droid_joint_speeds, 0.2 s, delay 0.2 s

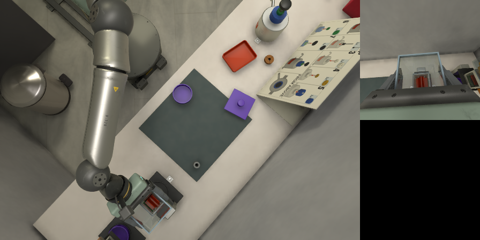R joints 18 63 -52 54 -88 -61 -76, 735 -431 278, 74 0 -68, 0 -100 0, 92. Torso joints 525. Camera 687 -253 1072, -8 8 -99, 74 67 -1

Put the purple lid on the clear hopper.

[-0.03, -0.12, -0.03, 0.12, -0.04, -0.05, -0.03, 0.01, 0.000]
